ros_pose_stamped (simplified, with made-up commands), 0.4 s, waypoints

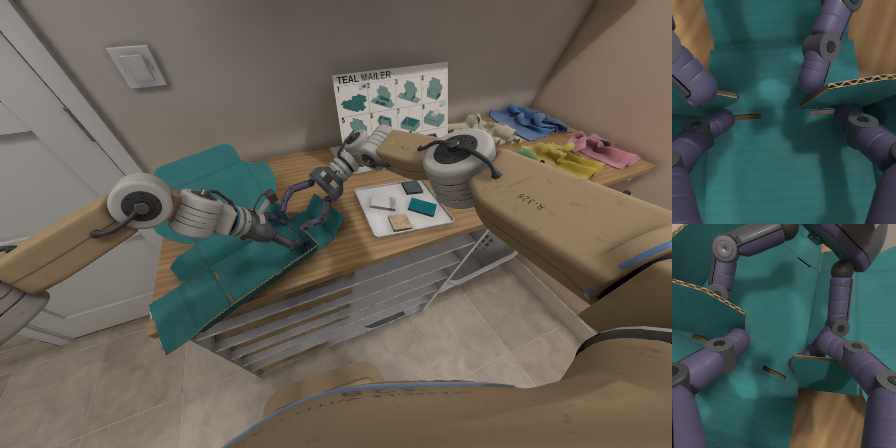R 494 -31 70, -31 82 -49, 69 54 48, 49, tips 0 -33 146, 0 33 147. L 477 -15 33, 27 -61 -75, -91 -41 0, 73, tips 0 45 147, 0 -45 147. Base. Camera 101 -22 482, 63 -18 -76, -28 -96 0
right_pose: {position: {x: 0.4939, y: -0.0306, z: 0.0697}, orientation: {x: -0.265, y: -0.820, z: -0.397, w: 0.315}}
right_gripper: {position: 0.0494}
right_thumb: {thumb_x: 0.0000, thumb_y: -0.0333, thumb_z: 0.1462}
right_index: {index_x: 0.0000, index_y: 0.0327, index_z: 0.1469}
left_pose: {position: {x: 0.4767, y: -0.0150, z: 0.0330}, orientation: {x: 0.784, y: -0.509, z: 0.298, w: 0.195}}
left_gripper: {position: 0.0733}
left_thumb: {thumb_x: 0.0000, thumb_y: 0.0451, thumb_z: 0.1465}
left_index: {index_x: 0.0000, index_y: -0.0448, index_z: 0.1468}
base: {forward: 0.0000, left: 0.0000, turn_left: 0.000}

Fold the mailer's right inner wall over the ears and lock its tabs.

right_pose: {position: {x: 0.4945, y: -0.0309, z: 0.0593}, orientation: {x: -0.267, y: -0.820, z: -0.397, w: 0.315}}
right_gripper: {position: 0.0491}
right_thumb: {thumb_x: 0.0000, thumb_y: -0.0332, thumb_z: 0.1466}
right_index: {index_x: 0.0000, index_y: 0.0326, index_z: 0.1470}
left_pose: {position: {x: 0.4778, y: -0.0168, z: 0.0331}, orientation: {x: 0.784, y: -0.509, z: 0.298, w: 0.195}}
left_gripper: {position: 0.0745}
left_thumb: {thumb_x: 0.0000, thumb_y: 0.0461, thumb_z: 0.1455}
left_index: {index_x: 0.0000, index_y: -0.0448, index_z: 0.1466}
base: {forward: 0.0001, left: 0.0002, turn_left: 0.000}
